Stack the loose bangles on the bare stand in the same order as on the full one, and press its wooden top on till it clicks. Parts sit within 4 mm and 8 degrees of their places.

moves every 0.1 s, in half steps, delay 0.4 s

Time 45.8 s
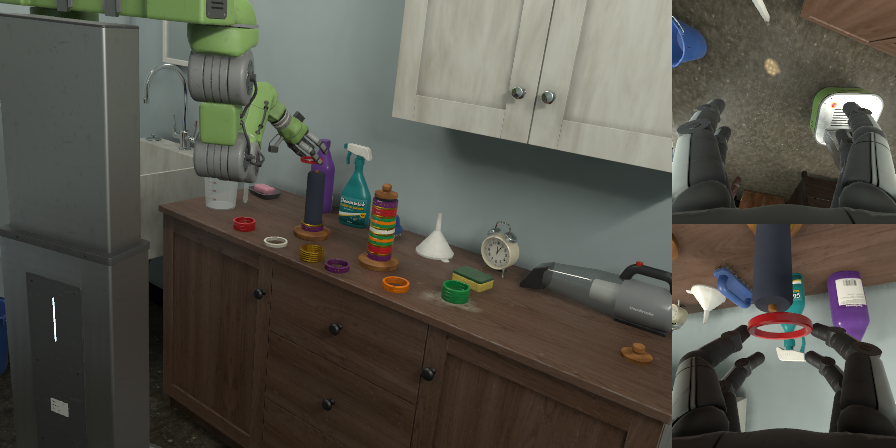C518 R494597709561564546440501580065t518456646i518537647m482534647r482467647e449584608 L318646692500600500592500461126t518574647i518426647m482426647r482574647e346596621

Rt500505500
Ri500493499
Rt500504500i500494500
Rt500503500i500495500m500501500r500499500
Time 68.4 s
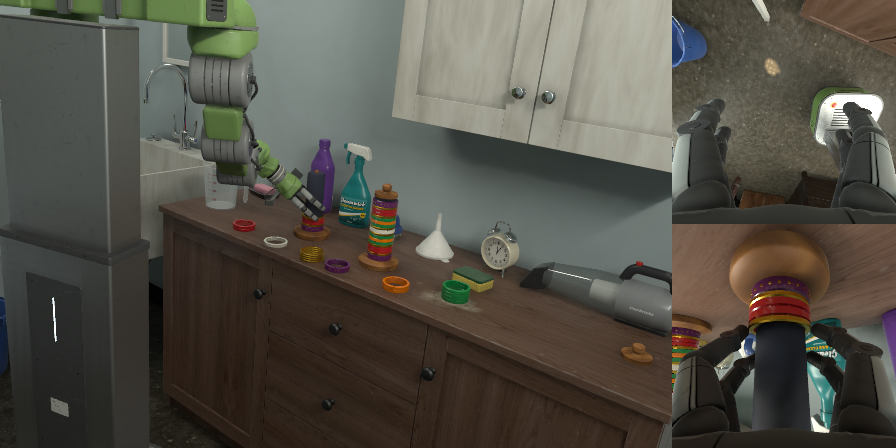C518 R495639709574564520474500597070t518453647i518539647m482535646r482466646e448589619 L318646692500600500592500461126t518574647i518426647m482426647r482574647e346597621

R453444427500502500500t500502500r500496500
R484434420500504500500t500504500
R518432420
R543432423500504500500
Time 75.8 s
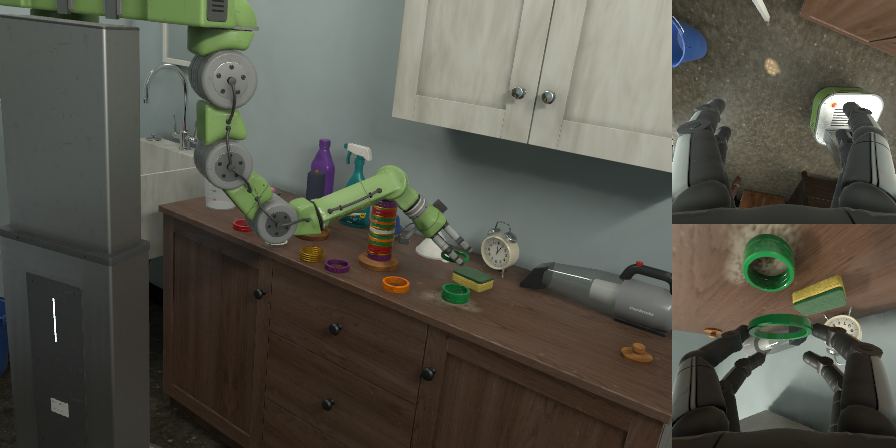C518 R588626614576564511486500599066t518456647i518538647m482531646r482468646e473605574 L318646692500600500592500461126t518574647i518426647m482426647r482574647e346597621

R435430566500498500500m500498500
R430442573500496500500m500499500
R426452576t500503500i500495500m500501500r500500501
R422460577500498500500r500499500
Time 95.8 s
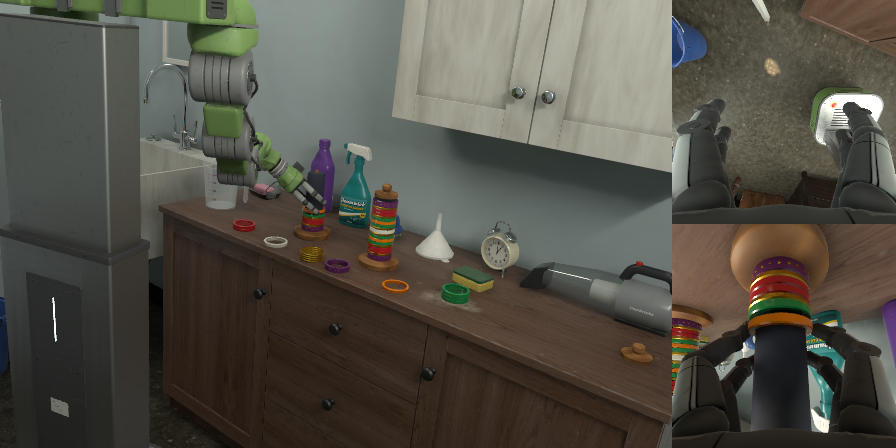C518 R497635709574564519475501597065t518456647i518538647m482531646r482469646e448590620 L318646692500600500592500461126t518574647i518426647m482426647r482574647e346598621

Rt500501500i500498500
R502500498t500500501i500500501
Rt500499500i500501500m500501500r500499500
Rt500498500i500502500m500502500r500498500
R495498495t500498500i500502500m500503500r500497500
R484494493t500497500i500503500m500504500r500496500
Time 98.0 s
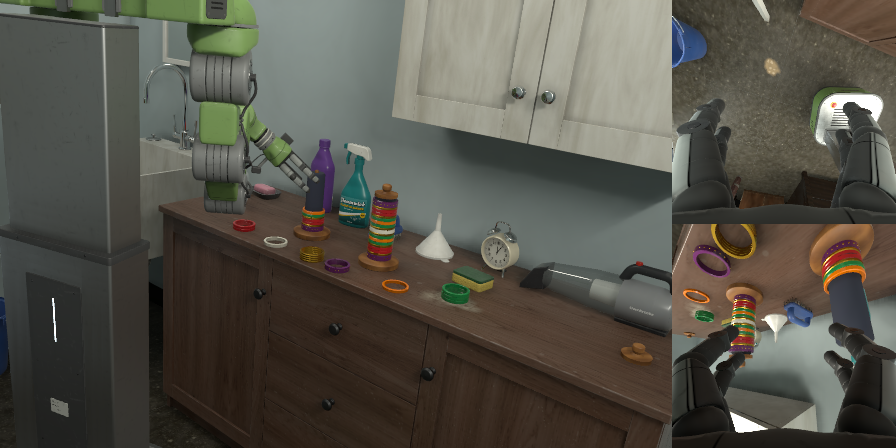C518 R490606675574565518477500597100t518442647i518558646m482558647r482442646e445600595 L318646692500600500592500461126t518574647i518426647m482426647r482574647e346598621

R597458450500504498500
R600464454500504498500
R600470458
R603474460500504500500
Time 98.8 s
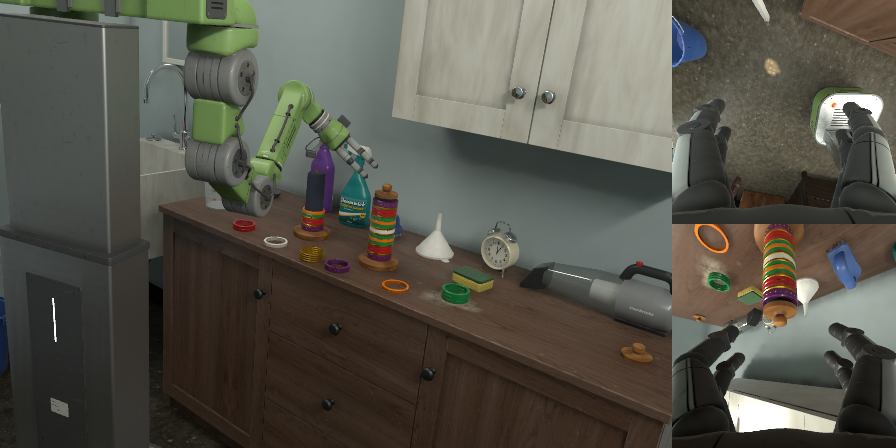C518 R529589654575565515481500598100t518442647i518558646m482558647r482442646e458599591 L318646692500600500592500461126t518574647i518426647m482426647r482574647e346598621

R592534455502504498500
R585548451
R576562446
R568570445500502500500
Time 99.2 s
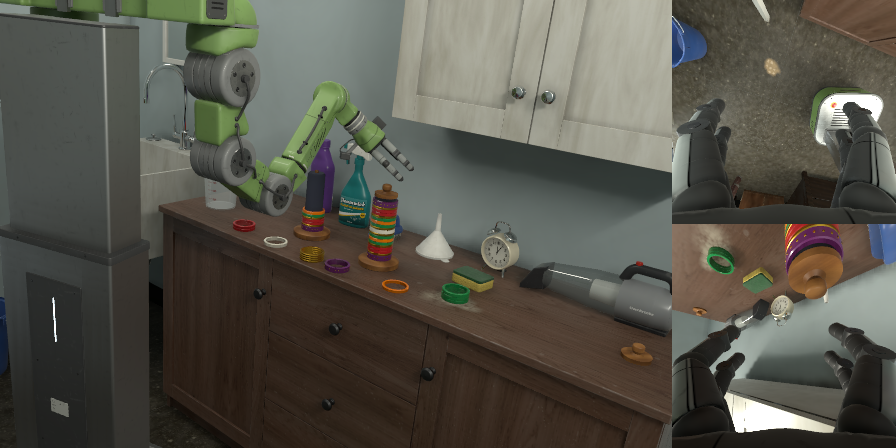C518 R551588647575565513483500598100t518442647i518558646m482558647r482442646e468597591 L318646692500600500592500461126t518574647i518426647m482426647r482574647e346598621

R559578445
R551582446500502500500
R547588445
R541590446502502498500
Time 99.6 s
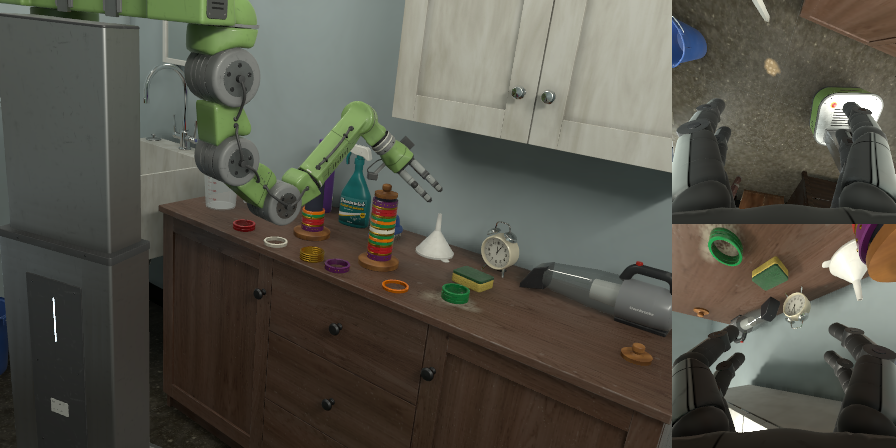C518 R568599636576564512484500599100t518442647i518558646m482558647r482442646e473600586 L318646692500600500592500461126t518574647i518426647m482426647r482574647e346598621

R537592445
R533594445500502500500
R529592446500502500500
R526586451
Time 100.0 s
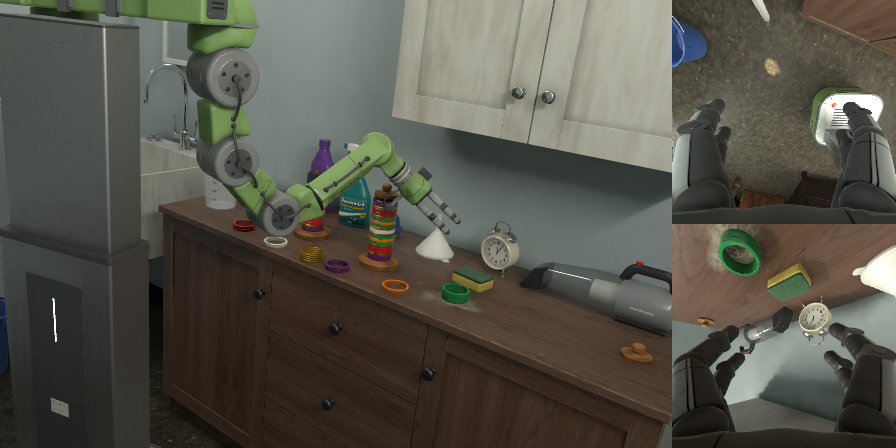C518 R580616625575565511486500599100t518442647i518558646m482558647r482442646e473604579 L318646692500600500592500461126t518574647i518426647m482426647r482574647e346598621

R518568462
R512546474500502500500
R503524485
R501510494
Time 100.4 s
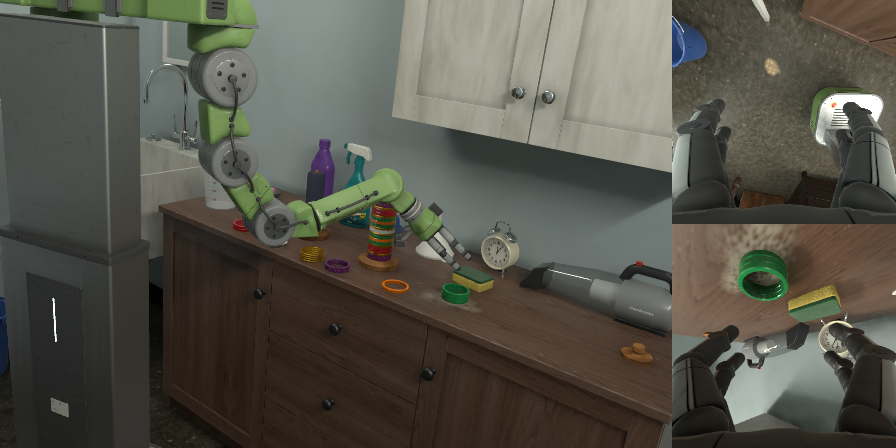C518 R587634614576564510487500599100t518442647i518558646m482558647r482442646e472607574 L318646692500600500592500461126t518574647i518426647m482426647r482574647e346598621

hold
hold
hold
hold
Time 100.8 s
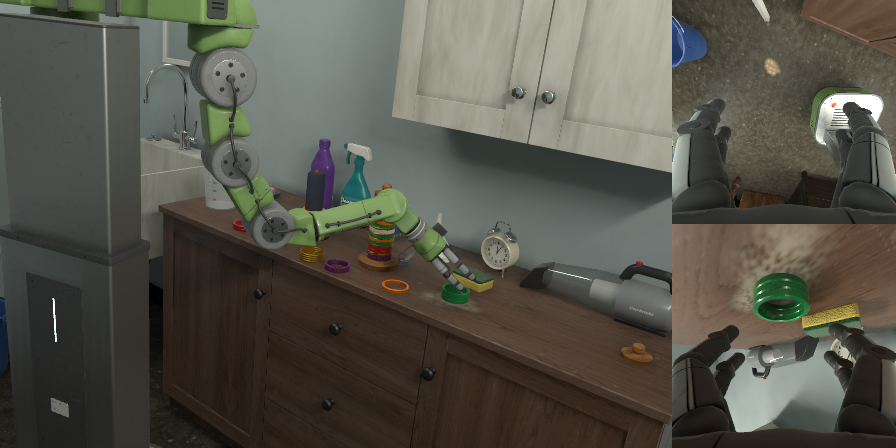C518 R589643609576564509488500599100t518442647i518558646m482558647r482442646e472609572 L318646692500600500592500461126t518574647i518426647m482426647r482574647e346598621

hold
hold
hold
R498498498
R496498499
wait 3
R506510499t500506500i500494500m500494500r500506500
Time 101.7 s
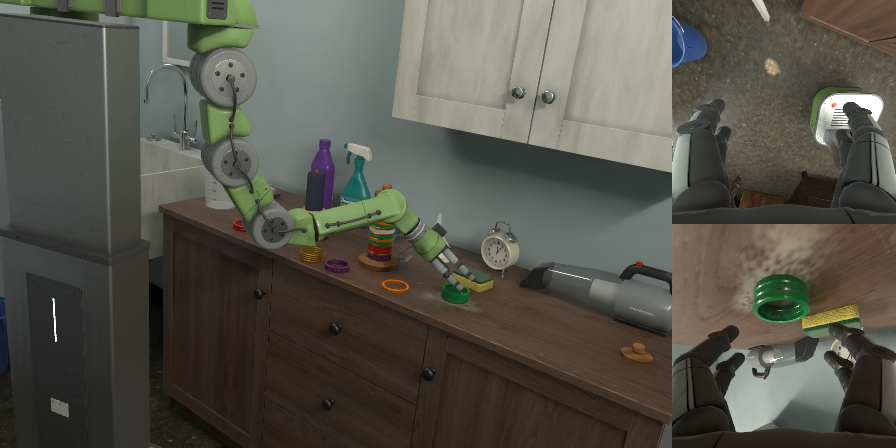C518 R589643610576565509488500599100t518442647i518558646m482558647r482442646e472609572 L318646692500600500592500461126t518574647i518426647m482426647r482574647e346598621

R510520500500498498500t500511500i500488500m500489500r500512500
R510528500t500511500i500487500m500488500r500513500
R508528501500500500500t500508500i500487500m500488500r500512500
R506522499i500495500m500495500r500505500
R502516498t500504500i500495500m500495500r500505500
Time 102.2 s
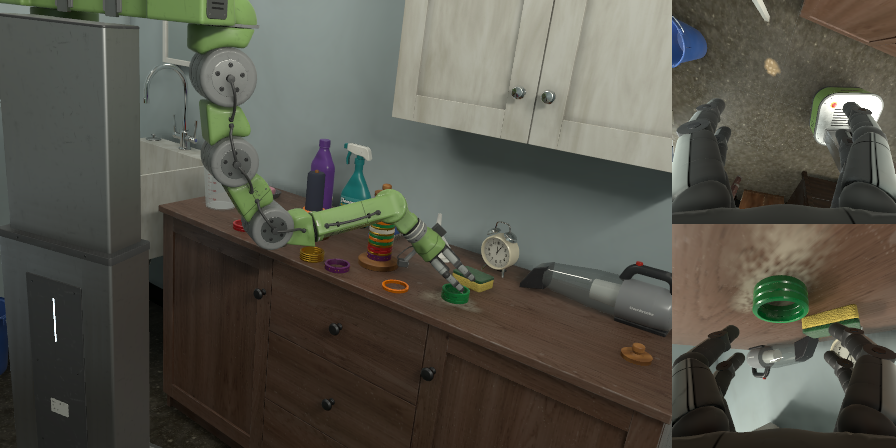C518 R590645610576564509488500599094t518445647i518555646m482555646r482445646e472609572 L318646692500600500592500461126t518574647i518426647m482426647r482574647e346598621

R500508498t500505500i500496500m500496500r500504500
Rt500497500i500496500m500496500r500504500
Rt500503500i500489499m500488499r500511499
Rt500508499i500485498m500484498r500515498
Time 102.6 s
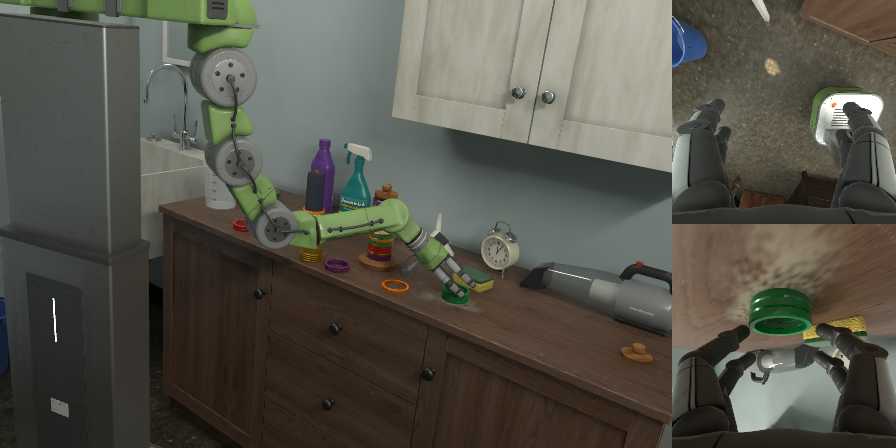C518 R591650610576564510487500599072t518455647i518543646m482543646r482457646e473608572 L318646692500600500592500461126t518574647i518426647m482426647r482574647e346598621

Ri500484498m500485498r500515498
Rt500511499i500485498m500490498r500511498
Rt500508499i500488499m500498500r500503500
Rt500506499i500491499m500503501r500497501
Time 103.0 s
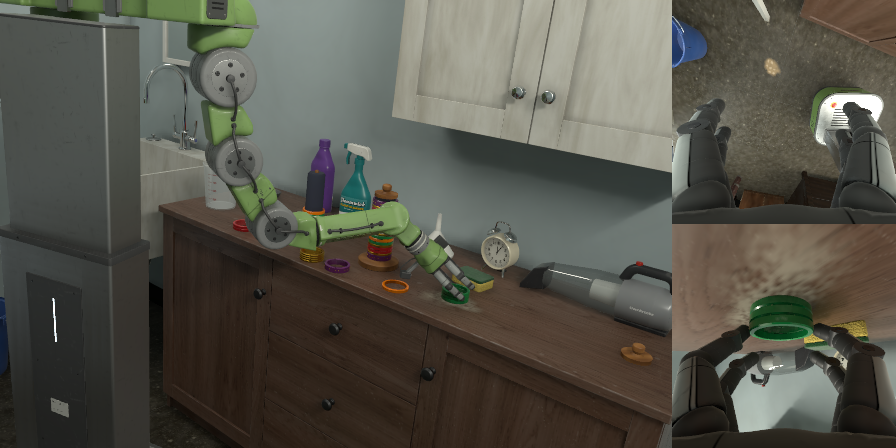C518 R591651610576564510487500599066t518456647i518538646m482538646r482462646e473608572 L318646692500600500592500461126t518574647i518426647m482426647r482574647e346598621

R498496498t500504500i500493500m500506502r500494502
R498486498i500494499m500506501r500494501
R498472500t500503500i500495500m500505501r500495501
R496446503m500504500
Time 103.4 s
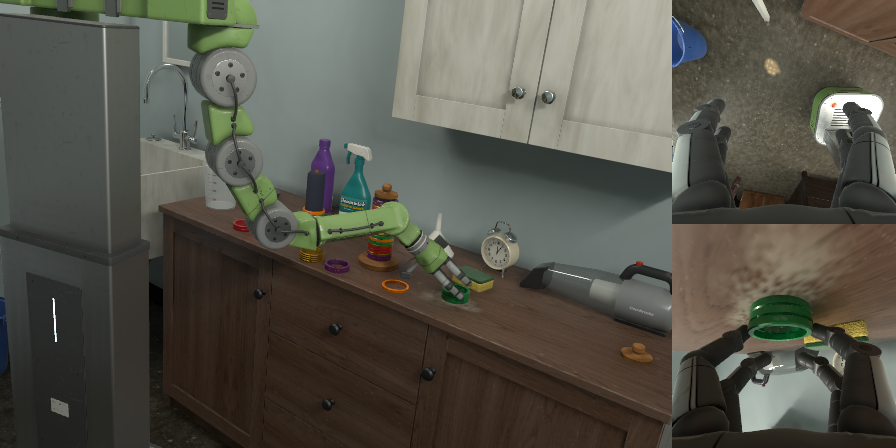C518 R592651610576564510487500599063t518457646i518536646m482524644r482476644e473608572 L318646692500600500592500461126t518574647i518426647m482426647r482574647e346598621

R491422508t500503500i500496500r500497501
R484402513500498500500m500502500
R479396520t500502500r500498500
R474394525500498500500
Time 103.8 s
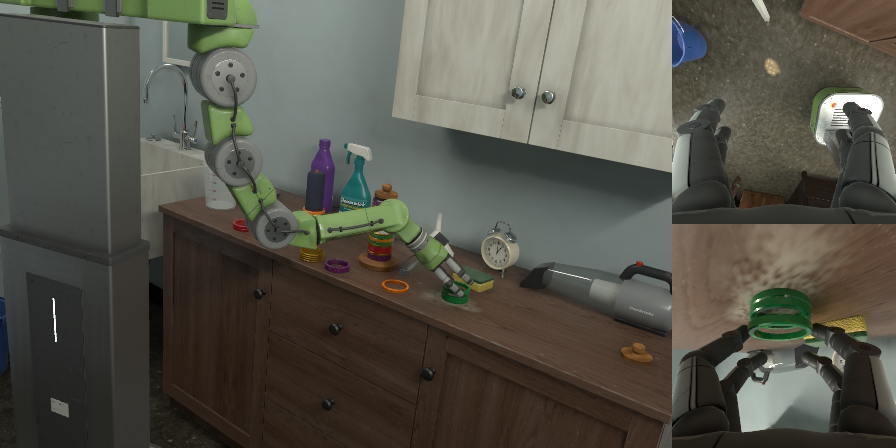C518 R591647610576564510487500599064t518456647i518537647m482531646r482470646e473608572 L318646692500600500592500461126t518574647i518426647m482426647r482574647e346598621

R471394530500498500500m500501500
R467398532500498500500i500496499
R462402537500498500500
R453410545500496500500
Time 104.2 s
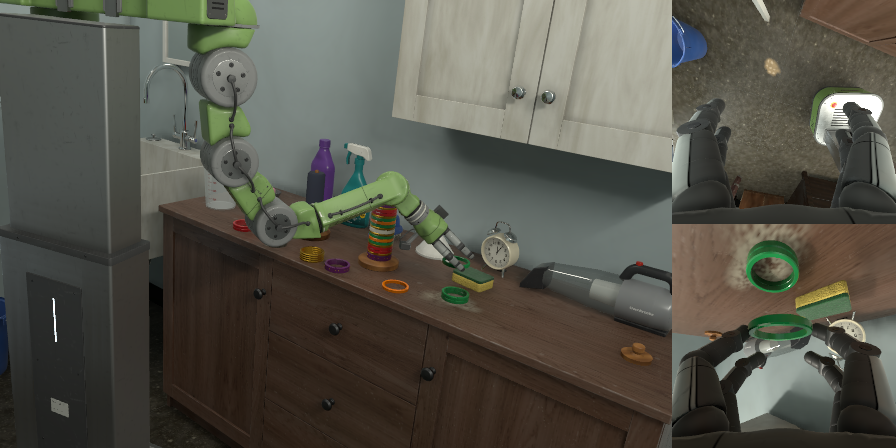C518 R589630613576564510486500599064t518456647i518537647m482533646r482468647e473607573 L318646692500600500592500461126t518574647i518426647m482426647r482574647e346598621

R445420554
R438434562500498502500
R433446569500498502500
R428456574500496500500
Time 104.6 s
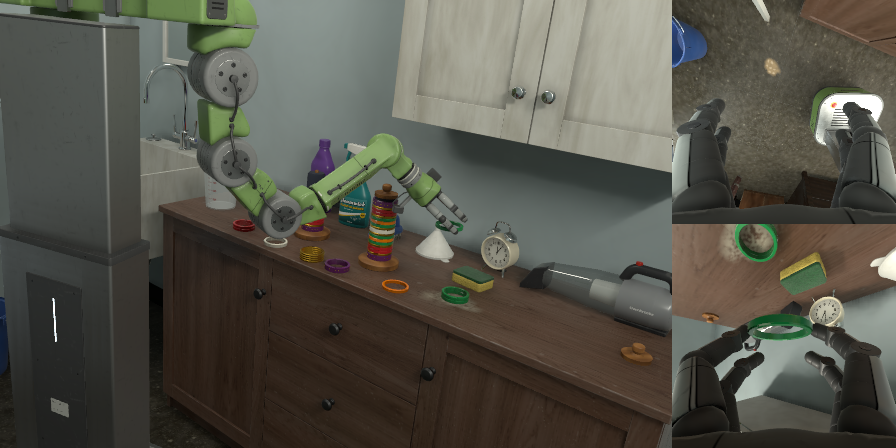C518 R581606621576564512485500599064t518456647i518537647m482533646r482467646e475602579 L318646692500600500592500461126t518574647i518426647m482426647r482574647e346598621

R426464574
R424474574500498500500
R424480576500498502500
R424484578500496502500
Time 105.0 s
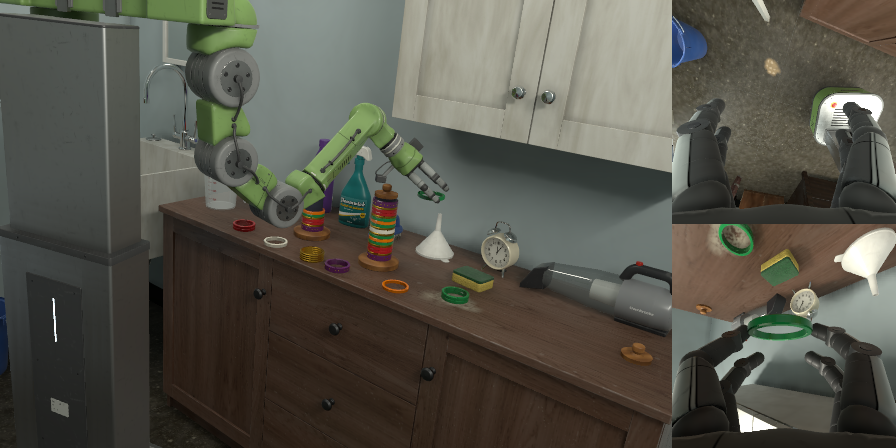C518 R569595633576564513483500599064t518456647i518537647m482533646r482467646e474600584 L318646692500600500592500461126t518574647i518426647m482426647r482574647e346598621

R424486578500496500500
R422492577500496500500
R422496577
R422498577
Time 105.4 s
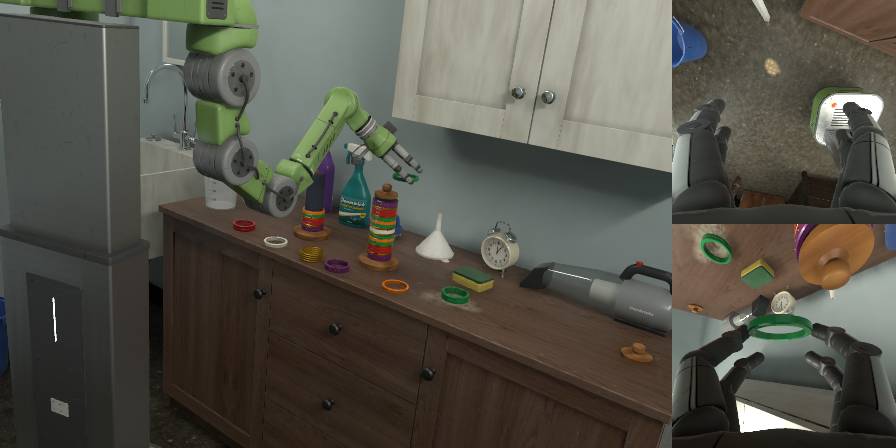C518 R554589649576564514481500598064t518456647i518537647m482533646r482467646e470597592 L318646692500600500592500461126t518574647i518426647m482426647r482574647e346598621

R424500576502496500500
R422504577
R424506576500496500500
R424510576
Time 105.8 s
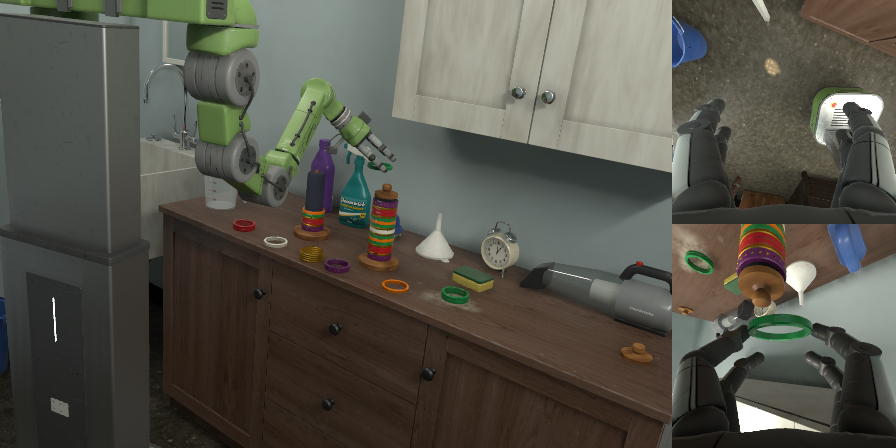C518 R538587666575564516479501598064t518456647i518537647m482533646r482467646e465594600 L318646692500600500592500461126t518574647i518426647m482426647r482574647e346598621

R424516574500496502500
R426522574
R429528571
R434534564
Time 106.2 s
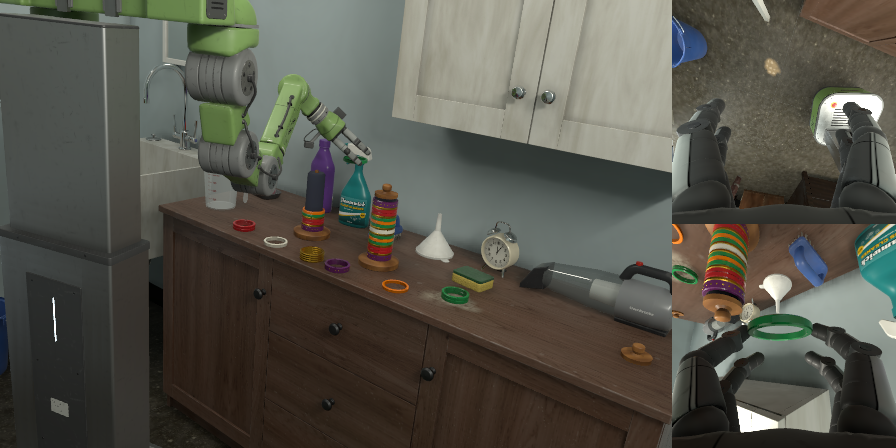C518 R522588683575564517477500597064t518456647i518537647m482533646r482467646e459590609 L318646692500600500592500461126t518574647i518426647m482426647r482574647e346598621

R445538554502496500500
R462532537
R479524520
R493510507
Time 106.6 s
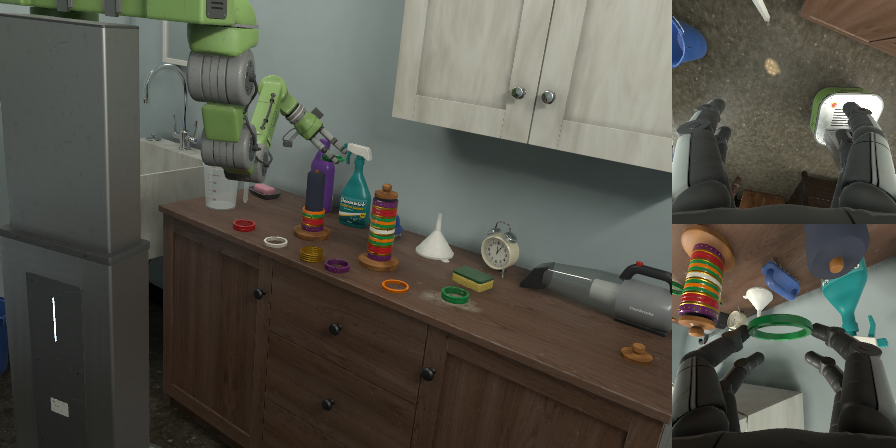C518 R506593699575564518476501597064t518456647i518537647m482533646r482467646e452585618 L318646692500600500592500461126t518574647i518426647m482426647r482574647e346598621

hold
hold
hold
hold
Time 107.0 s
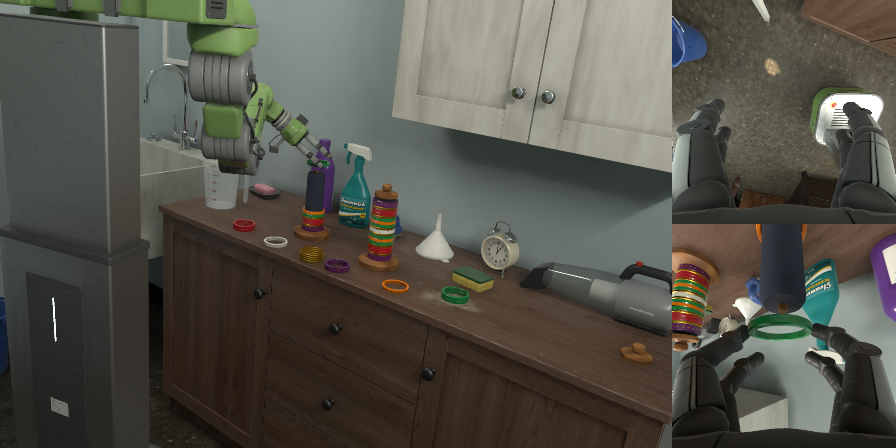C518 R497599708575564519475500597064t518456647i518537647m482533646r482467646e448583623 L318646692500600500592500461126t518574647i518426647m482426647r482574647e346598621

hold
hold
R503498495
hold
hold
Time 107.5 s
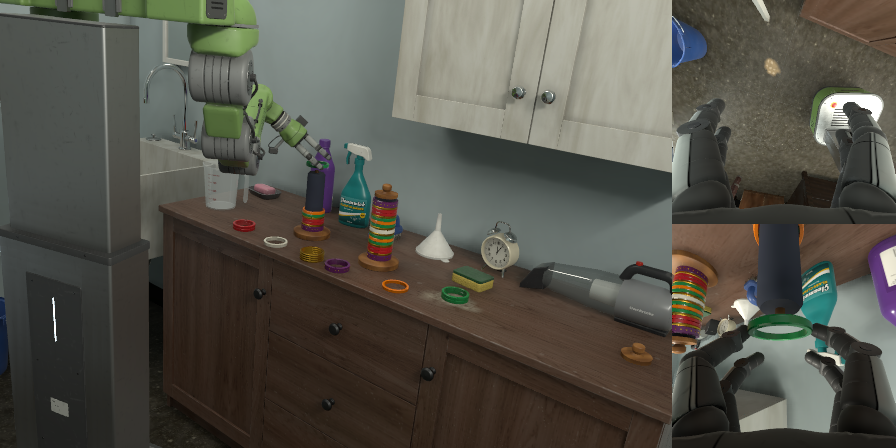C518 R497600709574564520475500597064t518456647i518537647m482533646r482467646e448583623 L318646692500600500592500461126t518574647i518426647m482426647r482574647e346598621

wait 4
R499510496
R500522498
R500534498
R500538498
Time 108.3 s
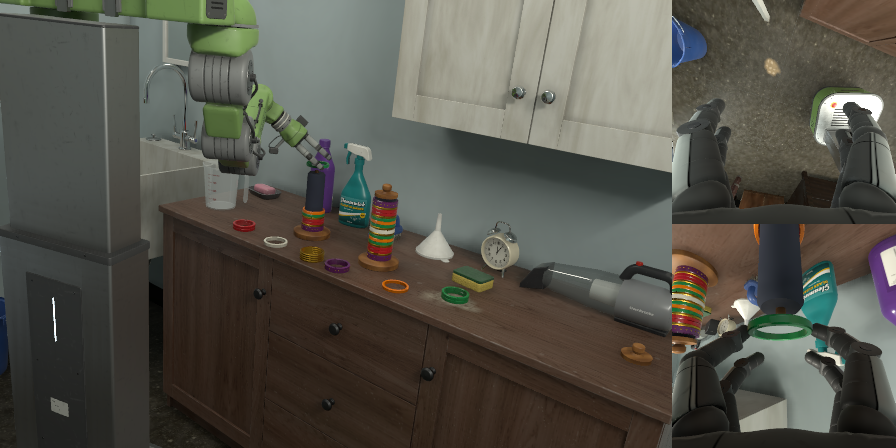C518 R497600709574564520475500597064t518456647i518537647m482533646r482467646e448583622 L318646692500600500592500461126t518574647i518426647m482426647r482574647e346598621

R499548496
R501558496
R501576496
R501590496
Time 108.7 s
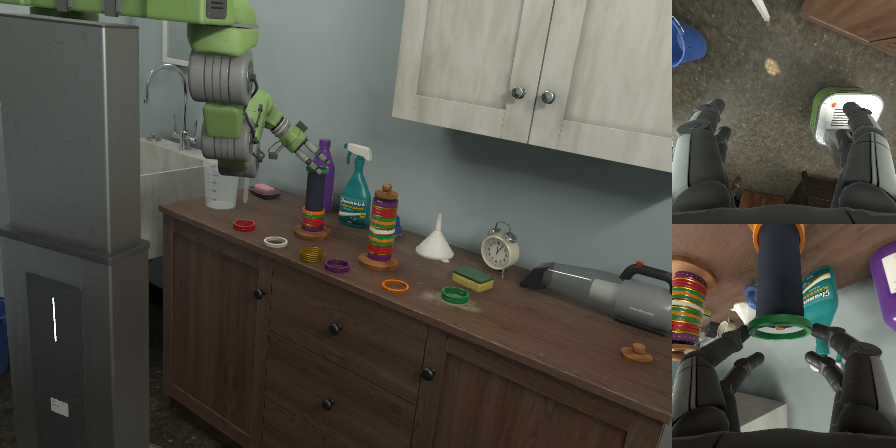C518 R497605709575564520475500597064t518456647i518537647m482533646r482467646e448585622 L318646692500600500592500461126t518574647i518426647m482426647r482574647e346598621

R500586498
R500572498
R500550498
R501532496
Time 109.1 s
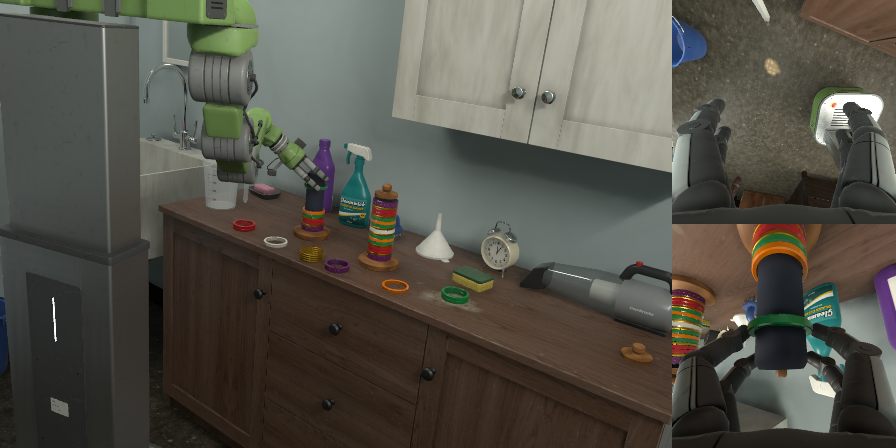C518 R497619709575564519475500597064t518456647i518537647m482533646r482467646e448588620 L318646692500600500592500461126t518574647i518426647m482426647r482574647e346598621

R501512496
hold
hold
hold
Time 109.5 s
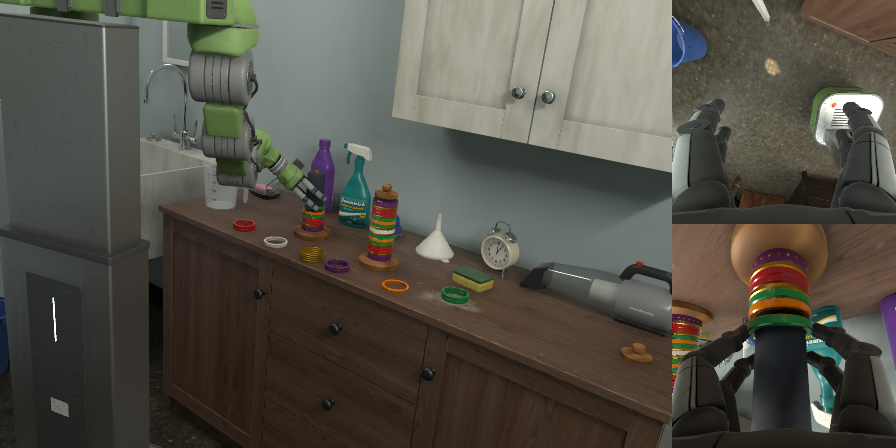C518 R497633709575564520475500597064t518456647i518537647m482533646r482467646e448590619 L318646692500600500592500461126t518574647i518426647m482426647r482574647e346598621

R502500498t500501500i500498500
Rt500501500i500499500
R502500498t500499500i500501500m500501500r500499500
R497500496t500498500i500502500m500502500r500498500
R489496494t500497500i500503500m500503500r500497500
R474492490t500497500i500503500m500504500r500496500
R448490479500502500500t500492500i500511500m500513500r500487500
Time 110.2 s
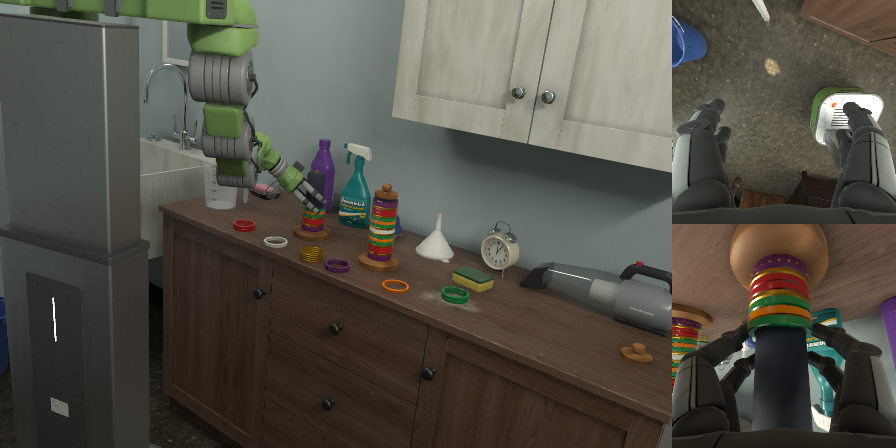C518 R497634709574564520474500597065t518456647i518537647m482533646r482467646e448591619 L318646692500600500592500461126t518574647i518426647m482426647r482574647e346598621

R425492467500504500500t500488500i500515500m500519500r500480500
R416496450500506500500t500487500i500516500m500519500r500480500
R423500434500506500500t500493500m500513500
R451508417498508500500t500499500
